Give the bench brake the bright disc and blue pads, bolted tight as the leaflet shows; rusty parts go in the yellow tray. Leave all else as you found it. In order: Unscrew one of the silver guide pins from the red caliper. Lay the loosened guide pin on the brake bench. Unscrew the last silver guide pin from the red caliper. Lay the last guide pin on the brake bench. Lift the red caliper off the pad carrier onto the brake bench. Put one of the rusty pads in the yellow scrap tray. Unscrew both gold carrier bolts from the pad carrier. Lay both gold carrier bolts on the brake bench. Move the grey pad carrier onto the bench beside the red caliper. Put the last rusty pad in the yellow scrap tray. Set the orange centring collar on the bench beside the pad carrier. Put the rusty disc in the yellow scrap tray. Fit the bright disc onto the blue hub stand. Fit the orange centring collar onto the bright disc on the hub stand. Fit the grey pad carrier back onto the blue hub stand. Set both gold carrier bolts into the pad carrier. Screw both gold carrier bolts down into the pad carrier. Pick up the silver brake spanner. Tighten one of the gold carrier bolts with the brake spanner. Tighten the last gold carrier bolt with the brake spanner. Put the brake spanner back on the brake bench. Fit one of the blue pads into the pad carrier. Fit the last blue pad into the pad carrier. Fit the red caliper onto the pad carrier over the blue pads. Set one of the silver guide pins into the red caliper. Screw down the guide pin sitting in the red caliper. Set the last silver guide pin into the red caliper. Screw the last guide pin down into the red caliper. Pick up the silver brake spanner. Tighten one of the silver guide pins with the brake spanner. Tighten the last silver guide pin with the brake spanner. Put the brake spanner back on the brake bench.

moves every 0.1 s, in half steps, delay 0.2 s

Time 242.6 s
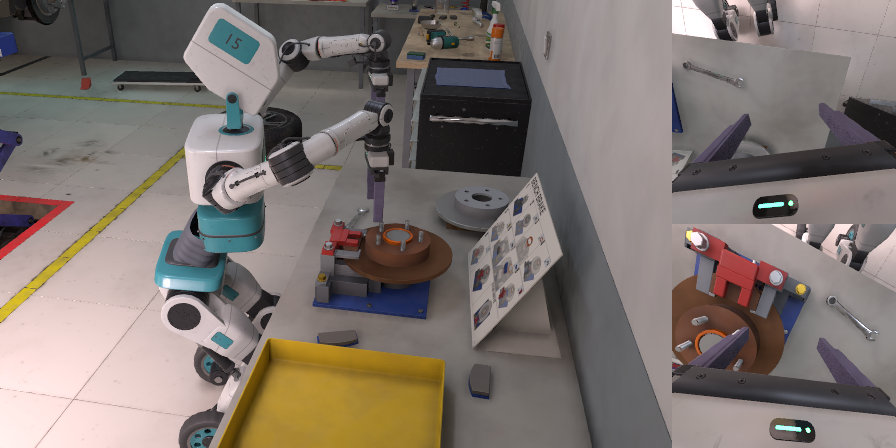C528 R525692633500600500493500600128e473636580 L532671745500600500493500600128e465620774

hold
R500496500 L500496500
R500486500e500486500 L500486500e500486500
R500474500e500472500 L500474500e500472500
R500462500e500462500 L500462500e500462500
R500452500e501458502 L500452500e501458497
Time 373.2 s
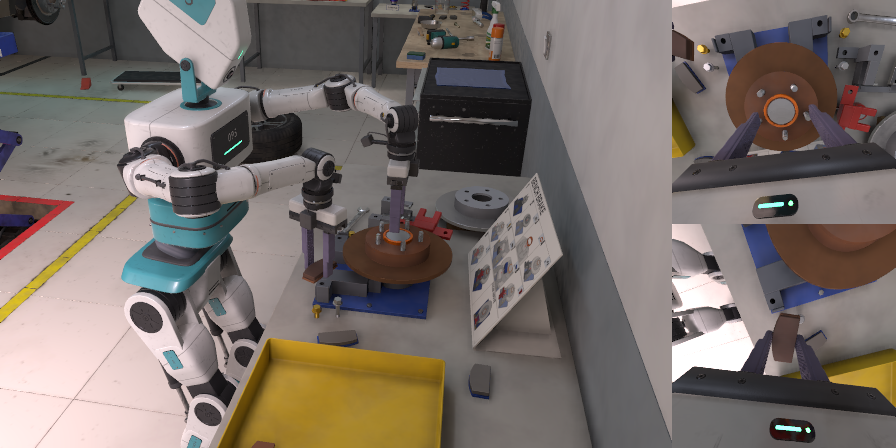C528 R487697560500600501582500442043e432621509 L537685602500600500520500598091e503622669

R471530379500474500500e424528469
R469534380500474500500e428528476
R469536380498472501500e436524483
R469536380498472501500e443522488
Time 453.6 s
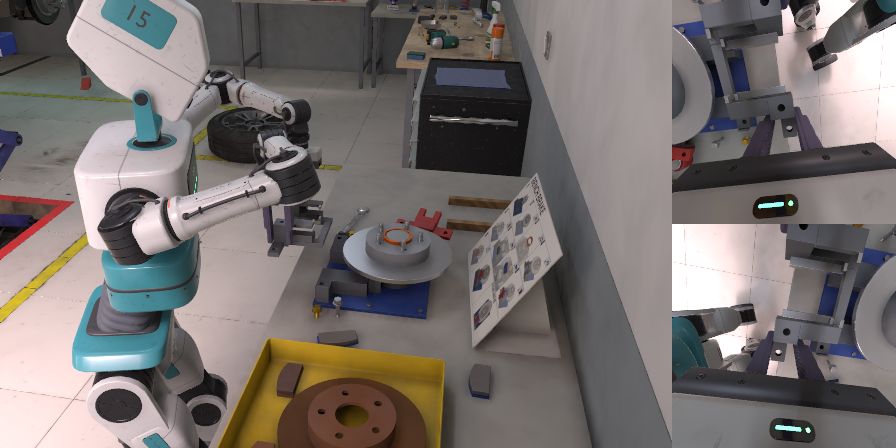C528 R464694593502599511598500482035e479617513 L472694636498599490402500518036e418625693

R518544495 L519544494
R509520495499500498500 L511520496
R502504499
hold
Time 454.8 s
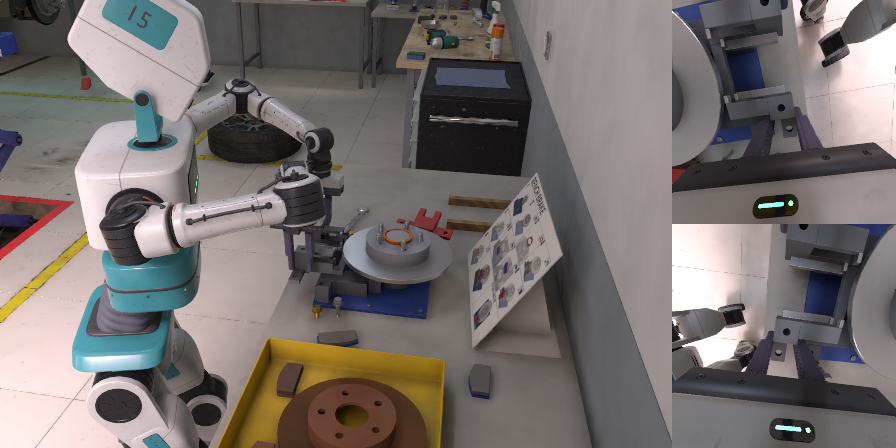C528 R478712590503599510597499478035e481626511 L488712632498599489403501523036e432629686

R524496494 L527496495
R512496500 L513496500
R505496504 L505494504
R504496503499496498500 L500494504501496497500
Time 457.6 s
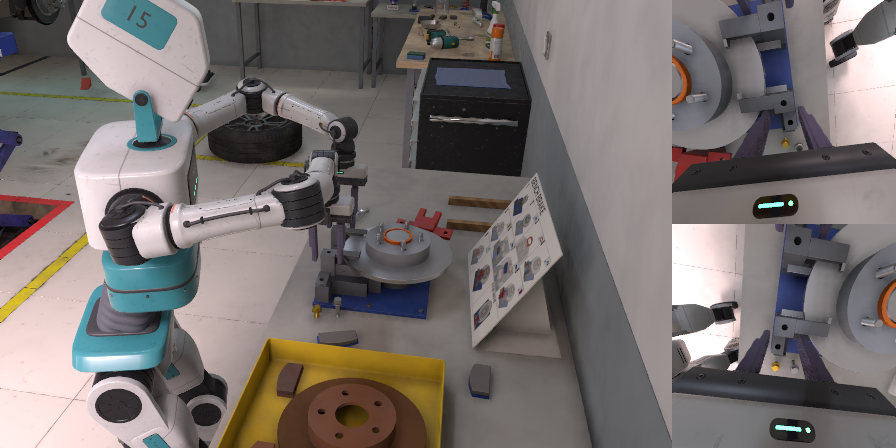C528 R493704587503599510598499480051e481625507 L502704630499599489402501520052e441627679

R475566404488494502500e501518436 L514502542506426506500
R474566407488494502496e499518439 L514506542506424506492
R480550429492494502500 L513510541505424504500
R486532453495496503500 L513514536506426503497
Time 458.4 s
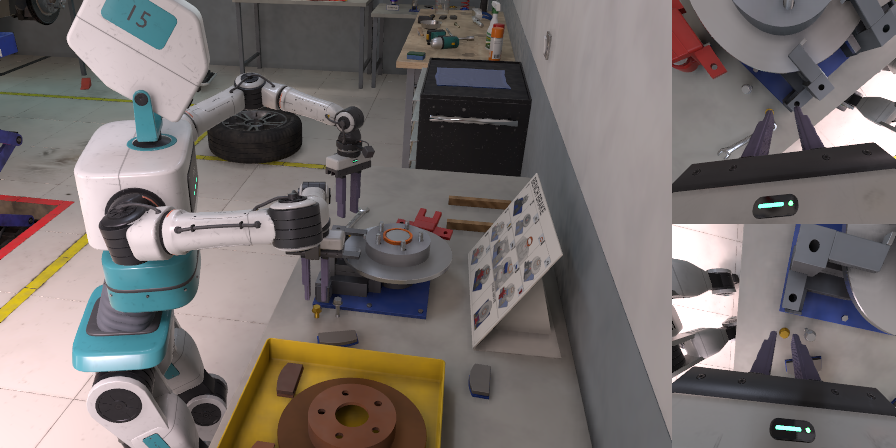C528 R487715562500600501599500487027e481626490 L507701645499600495432496427035e440623679

L509534525505424502500e504500495
L509536525505424502497
L508536527504424500500
L507534526504430500500
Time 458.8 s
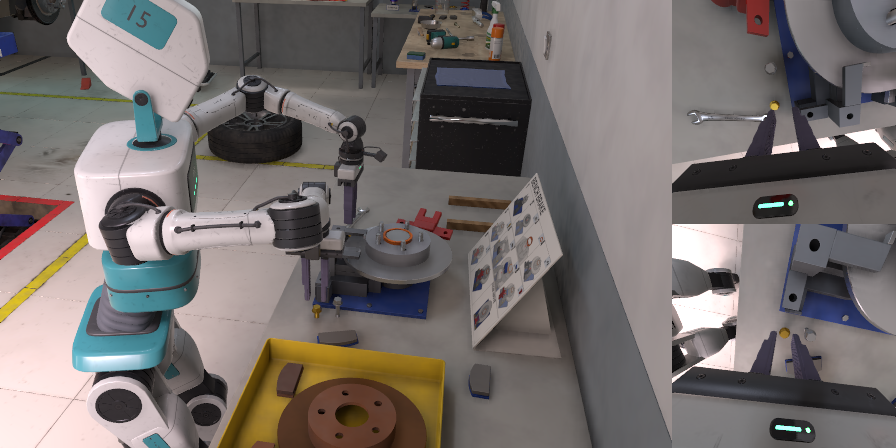C528 R487715562500600501599500487027e481626490 L509709650499600498484498401028e441625679

L504520516504456498500
L502506504
L500500500500498500500
hold
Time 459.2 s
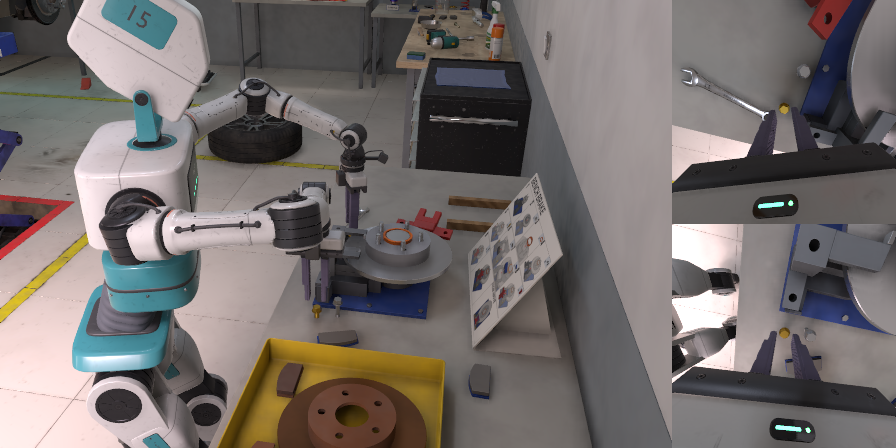C528 R487715562500600501599500486027e481626490 L510715655500600500525500403028e442627678

hold
R502512499497500499500 L499510498500502500500
R502524499 L501524497
R501534502 L502536499
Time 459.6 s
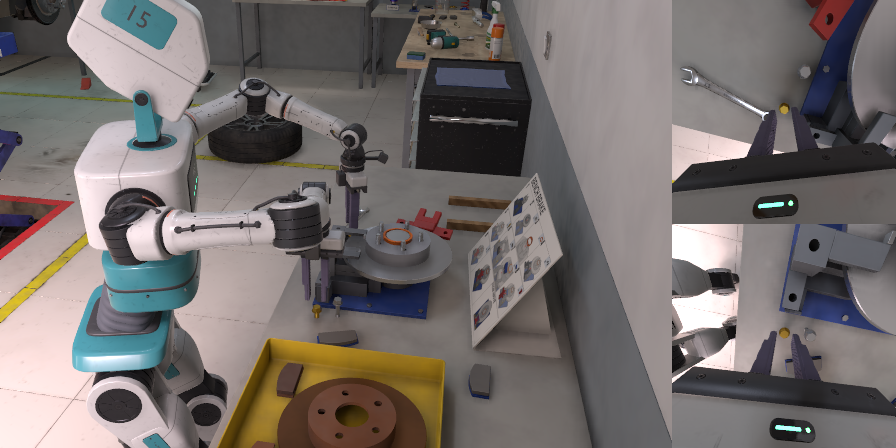C528 R487715562500600501599500486027e481626490 L510715655500600500525500403028e442627678

R501536502500498500500 L503538501
R502526499 L500524500
hold
R500500500
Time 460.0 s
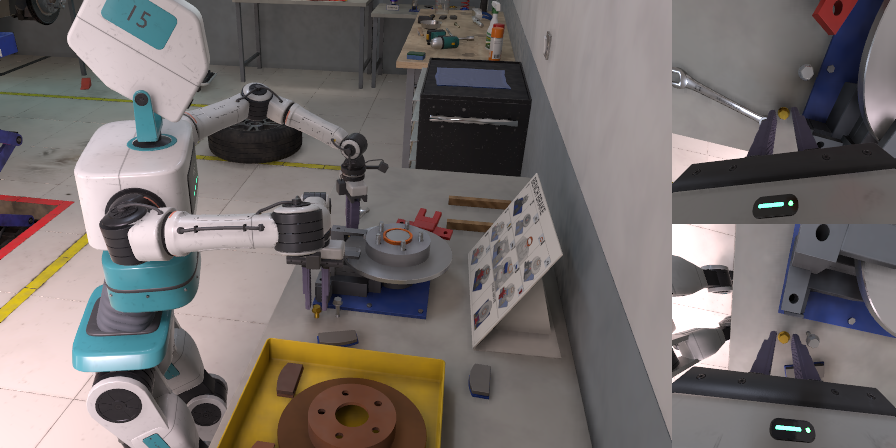C528 R487722562500600499599500487027e482630492 L510722654499600500524500403028e443630677

R498498501500500500472 L500500500499500498472
L500500500
R500500500
hold
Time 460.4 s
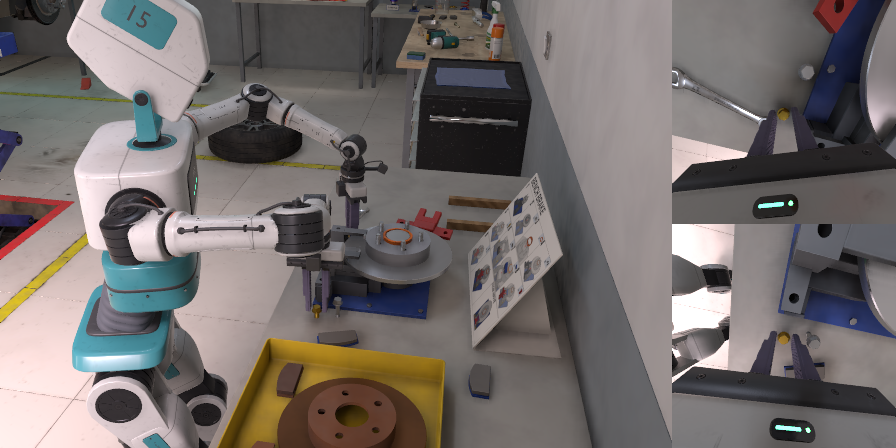C528 R487723562500600499599500487027e482631492 L510723654500600500524500403028e443631678

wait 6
R502502499
hold
hold
hold
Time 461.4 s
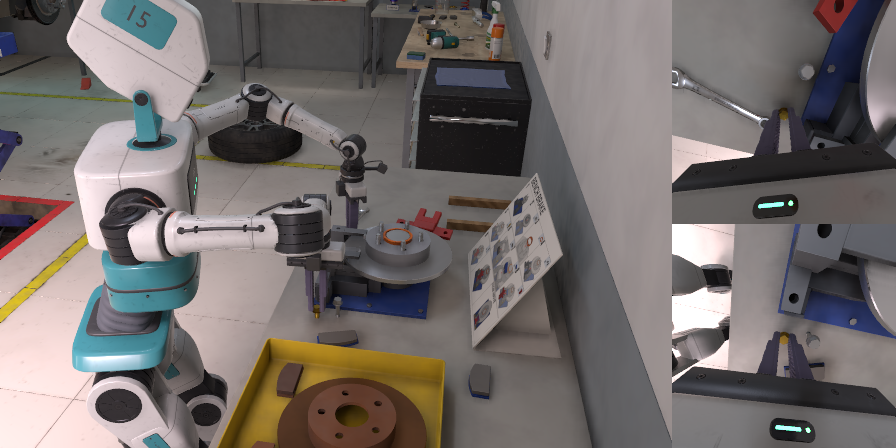C528 R487723562500600499599500487015e482631492 L510723654500600500524500403016e443631678

R500484500 L500484500
R501464502500492500500 L498462496500496500500
R502448512500466500500 L489430481500474500500
R504442523500440500500 L479412461501450502500
R505440529500424500500 L470424446501436502500e488446495
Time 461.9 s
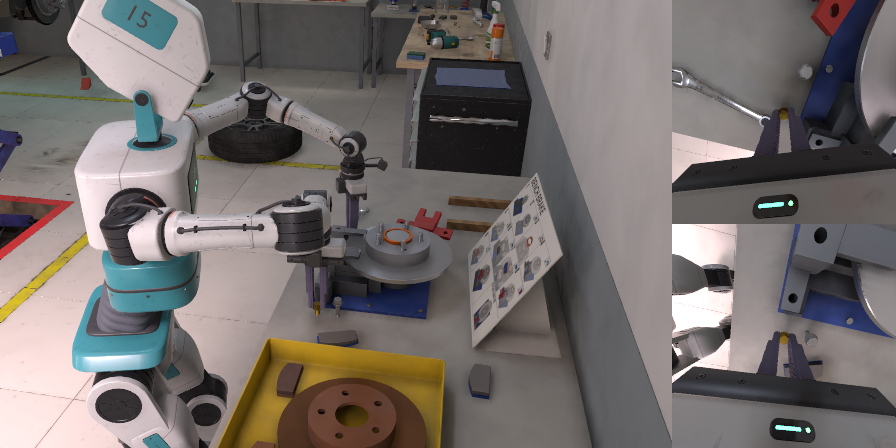C528 R487719562500600500599500490015e481629491 L510719654500600500525500403016e442629678

R506444531500418500500 L464454438501434502500
R505456534500418500500 L469488447499448503500
R505468538500418500500e501490536 L479510461498466501500
R508492544500420500500e502500542 L489514479498482501500
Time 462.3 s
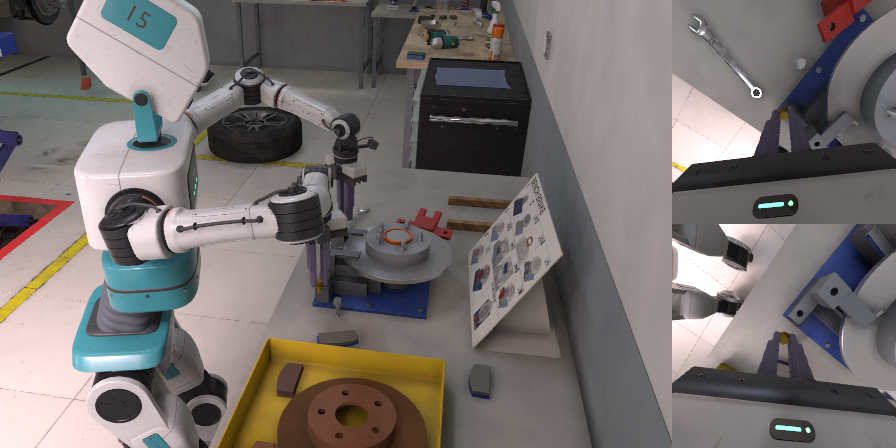C528 R488706568500600500591500541015e481624495 L504704643500600501563500423016e440619678

R509510545500424500500
R506516536500442500500
R504512523502464499500
R502506512502482499500
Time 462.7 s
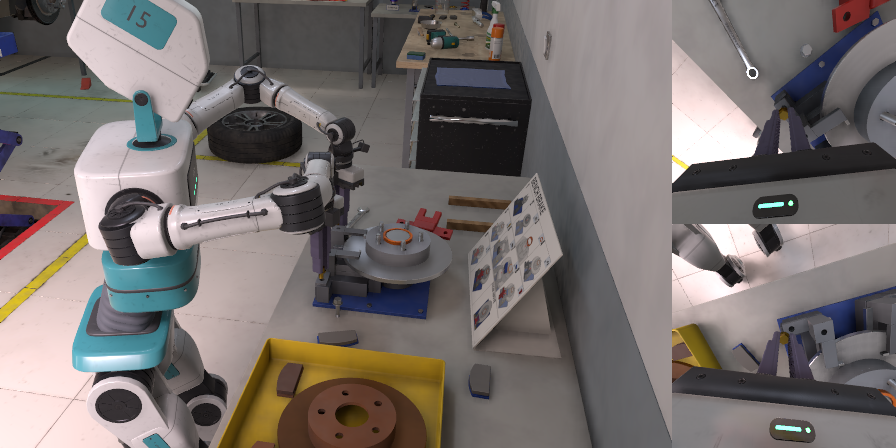C528 R490704577500600500552500585015e482625503 L501705638500600500575500434016e440618677

hold
R500500500
hold
R499502498500498500500
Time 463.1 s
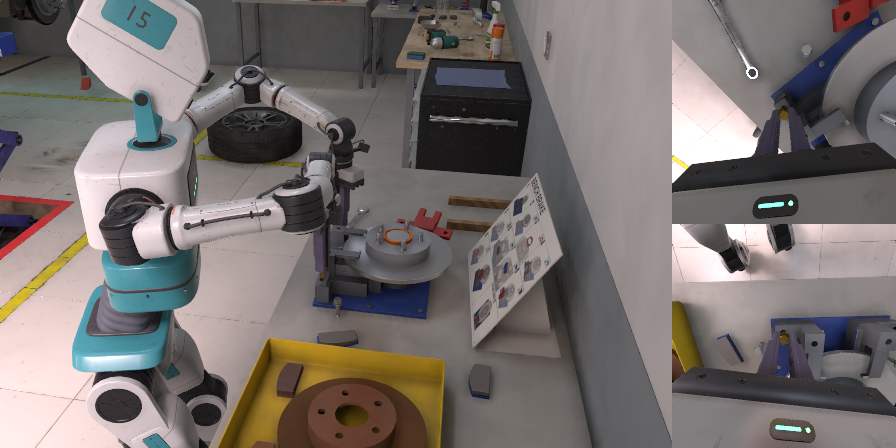C528 R490705580500600500536500593015e482627506 L501705638500600500575500434016e440618677

R499504498500488500500 L500504500502490499500
R499508498498478501500 L501510502502478499500
R499510498498472501500 L500512500499472498500
R500510500500468500500 L500510500499468498500
R500510500500466500500 L500510500500464500500
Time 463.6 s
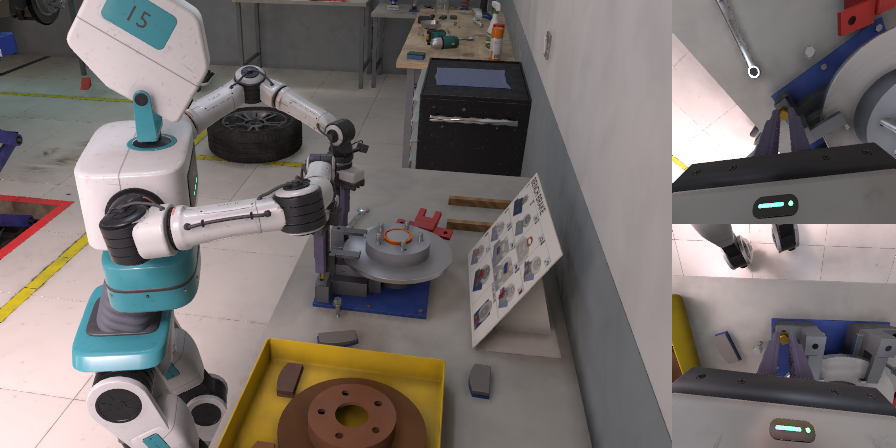C528 R490706580500600500528500596015e482627506 L501706638500600501580500440016e441618677

R500508500500464500500 L500508500501464502500
R500508500500464500500 L500510500500464500500
R500510500500466500500 L500510500500464500500
R500510500500476500500 L500510500500476500500
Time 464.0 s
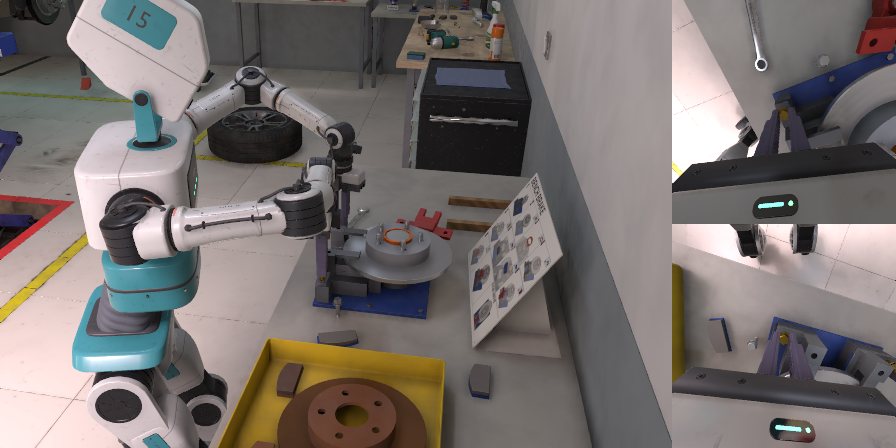C528 R490708580500600500506500600015e482629506 L501708638500600500591500460016e441619677

R500510500 L500510500500490500500
R500508500 L500506500
R499504498500500500500
hold
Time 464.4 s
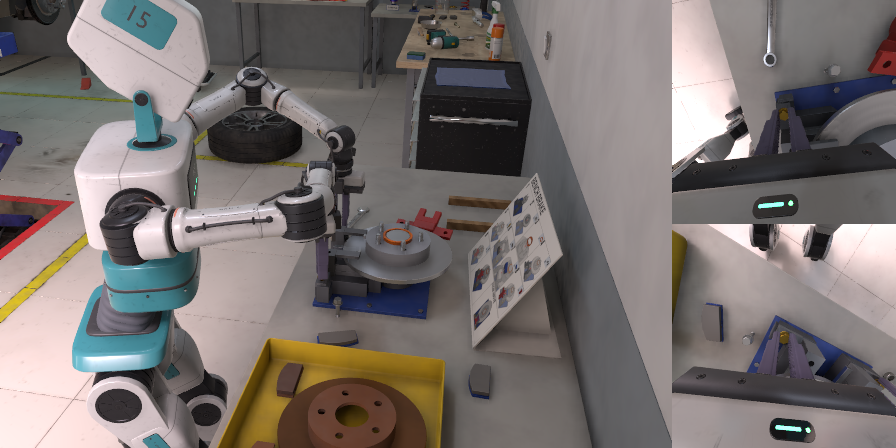C528 R490710580500600500485500599016e482631507 L501710638500600500598500480016e441619676

hold
L500502500
R499504498500508500500 L500502500500508500500
R499504498500546500500 L500502500500548500500
R499504498500586500500 L500502500500592500500
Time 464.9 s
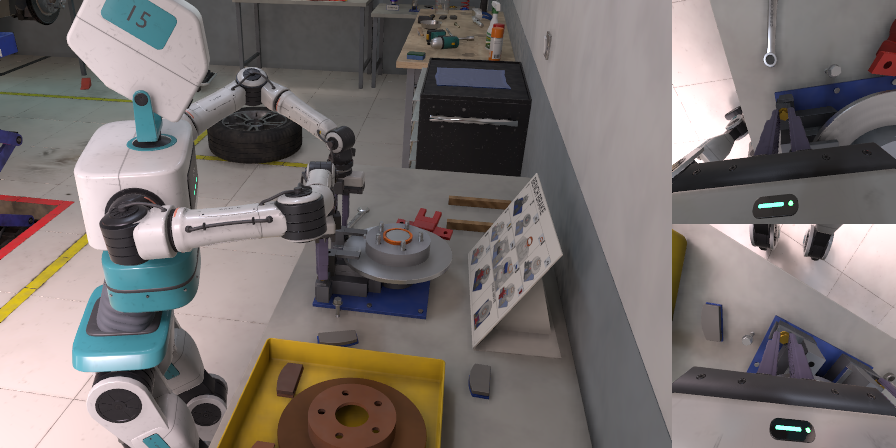C528 R490711580500600500485500599015e482631506 L501711638500600500598500480016e441619676

R499504498500606500500e499490503 L500502500500610500500e499506503
R499504498500610500500 L500502500500612500500
R499504498500610500500 L500502500500614500500
R499504498500610500500 L500502500500616500500
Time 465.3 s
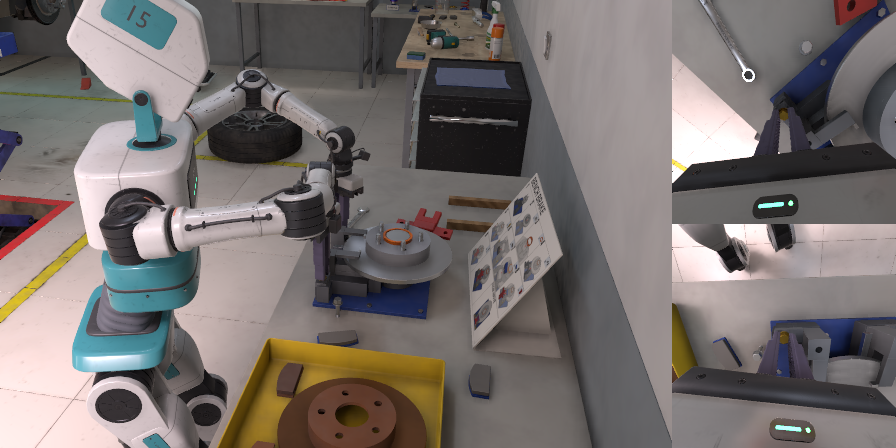C528 R490711580500600500546500589015e482630507 L501711638500600500564500424016e441621677

R500504500500610500500 L500502500500614500500
R500504500500610500500 L500502500500614500500e499506503
R500504500500610500500 L500502500500614500500
R500504500500610500500e497486504 L500502500500614500500
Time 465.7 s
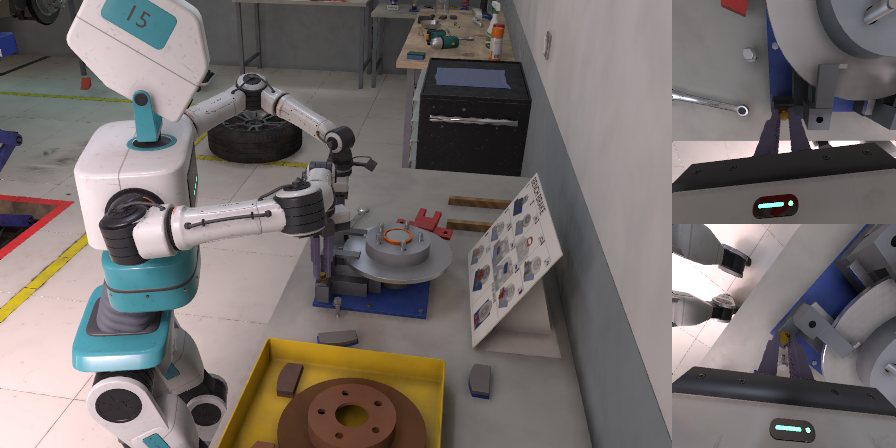C528 R490711580500600500596500528015e482628507 L501711638500600500484500401016e441624678

R500504500500610500500 L500502500500614500500
R500504500500610500500 L500502500500614500500
R500504500500610500500 L500502500500614500500e502502499
R500504500500610500500 L500502500500614500500
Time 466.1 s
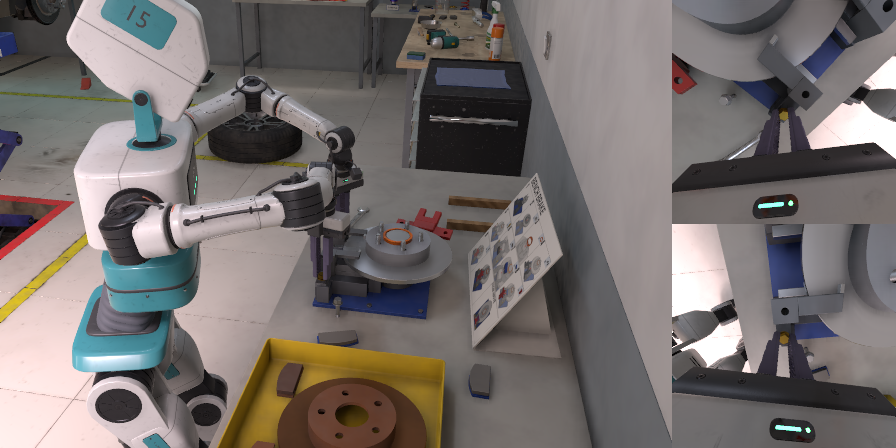C528 R490711580500600500586500449015e482626508 L501711638500600500415500448016e441625679

R502504499500610500500 L500502500500614500500
R502504499500610500500 L500502500500616500500
R502504499500610500500e496480505 L500502500500616500500
R502504499500610500500 L500502500500614500500
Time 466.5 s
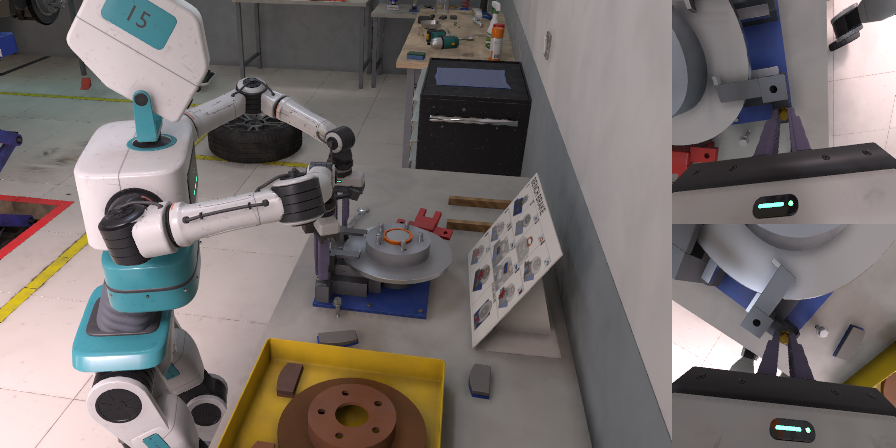C528 R490711580499600500532500405015e481624508 L501711638500600500402500520016e441627679

R502504499500610500500 L500502500500614500500
R502504499500610500500 L500502500500614500500e502502499
R502504499500610500500 L500502500500614500500
R501504497500602500500 L500502500500606500500
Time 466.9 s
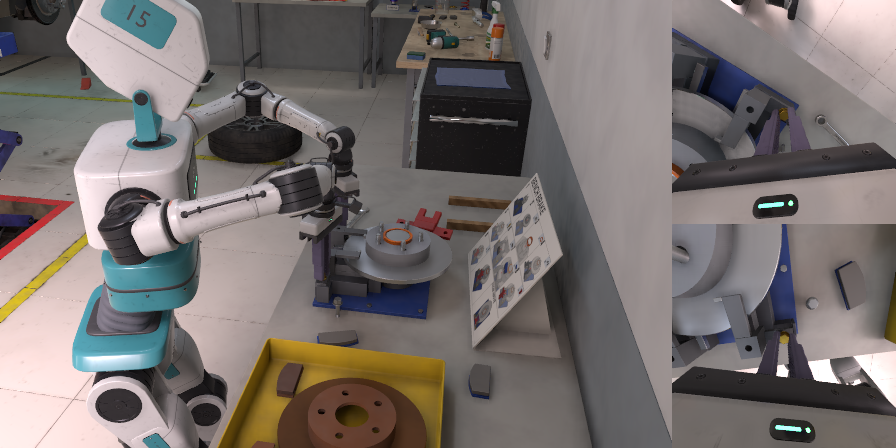C528 R490711580500600501444500417015e480620509 L501711638500600500462500592016e441629680

R501504497500564500500 L500502500500566500500
R501504497498524501500 L500502500500524500500
hold
hold
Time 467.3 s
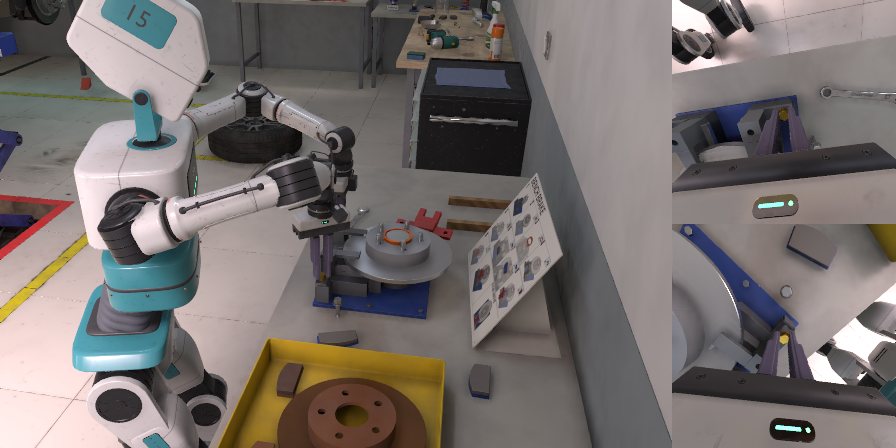C528 R490711580500600501408500461015e479617510 L501711638500600500522500598016e441629680

R500500500500500500500
hold
hold
hold
R500500500500500500510 L500502500500498500510
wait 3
L502502499500500500500
hold
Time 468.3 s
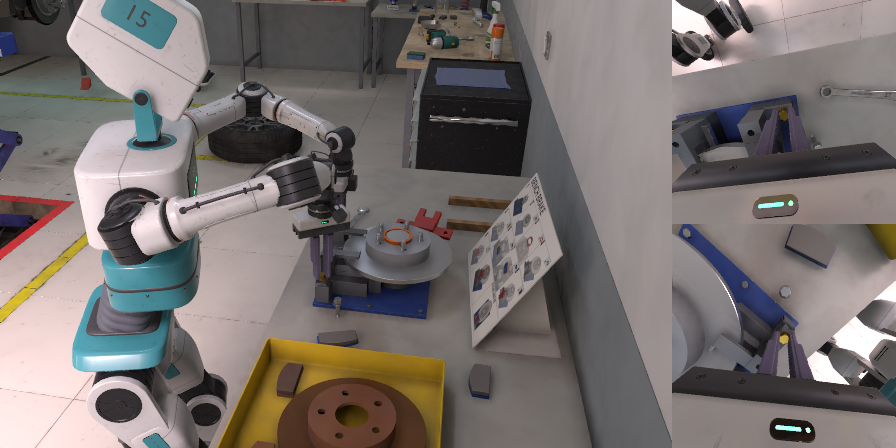C528 R490711580500600501407500462015e479617510 L501711638500600500522500597024e441629680

R500500500500498500500 L500500500500496500500
R502502499500462500500 L500500500500460500500
R501504497500416500500 L500500500500414500500
R499502498499390498500 L500498500500390500500
